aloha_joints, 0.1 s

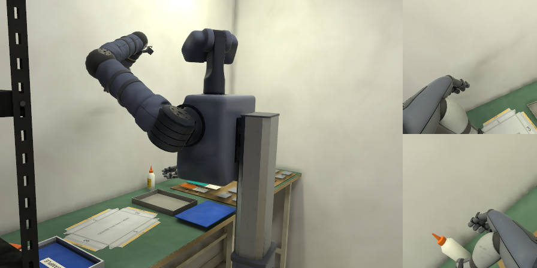R joints 4 33 20 61 115 -39 -12, 568 -515 88, 68 69 -24, 71 -70 0, 69, tips 15 5 125, 21 89 125, 4 89 125, -12 90 122, -28 92 108. L joints 121 -2 -79 68 80 -98 69, 530 -103 555, 0 0 -100, -100 0 0, 96, tips 15 12 123, 21 -106 124, 4 -106 125, -13 -107 122, -28 -104 102. Torso joints 825. Base. Camera -392 955 583, 45 -88 -15, -89 -46 3
[2.117, -0.039, -1.376, 1.191, 1.404, -1.717, 1.208, 1.00, 0.015, 0.012, 0.123, 0.021, -0.106, 0.124, 0.004, -0.106, 0.125, -0.013, -0.107, 0.122, -0.028, -0.104, 0.102, 0.071, 0.578, 0.354, 1.060, 2.011, -0.681, -0.203, 0.72, 0.015, 0.005, 0.125, 0.021, 0.089, 0.125, 0.004, 0.089, 0.125, -0.012, 0.090, 0.122, -0.028, 0.092, 0.108, 0.825, 0.000, 0.000, 0.000]

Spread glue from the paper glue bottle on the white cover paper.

[2.117, -0.039, -1.376, 1.190, 1.404, -1.717, 1.208, 1.00, 0.015, 0.012, 0.123, 0.021, -0.106, 0.124, 0.004, -0.106, 0.125, -0.013, -0.107, 0.122, -0.028, -0.104, 0.102, 0.081, 0.572, 0.344, 1.060, 2.003, -0.670, -0.200, 0.72, 0.015, 0.004, 0.125, 0.021, 0.089, 0.125, 0.004, 0.089, 0.125, -0.012, 0.090, 0.122, -0.028, 0.092, 0.109, 0.825, 0.000, 0.000, 0.000]
